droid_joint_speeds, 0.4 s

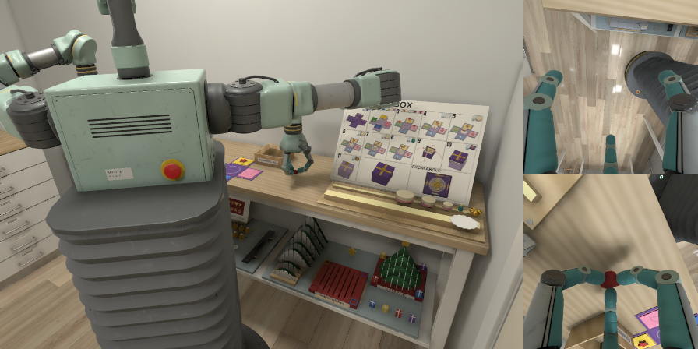R joints 96 80 -114 132 106 -92 2, 320 -382 858, 0 -2 -100, 20 98 -2, 20, tips 0 -18 132, 15 9 132, -16 9 133. L joints 103 53 -84 112 -122 128 -75, 439 265 1057, 0 0 -100, 0 -100 0, 142, tips 0 82 147, 71 -41 147, -71 -41 147. Torso joints 346. Base. Camera -653 -199 1342, 89 -6 -44, -9 -99 -4

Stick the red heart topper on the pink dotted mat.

[0.07, -0.71, -0.09, -0.17, 0.07, 0.14, 1.16, 0.96, 0.000, 0.000, 0.000, 0.000, 0.000, 0.000, 0.000, 0.000, 0.000, 0.01, 0.00, 0.00, 0.00, 0.00, 0.01, 0.00, 0.00, 0.000, 0.000, 0.000, 0.000, 0.000, 0.000, 0.000, 0.000, 0.000, -0.002, 0.000, 0.000, 0.000]
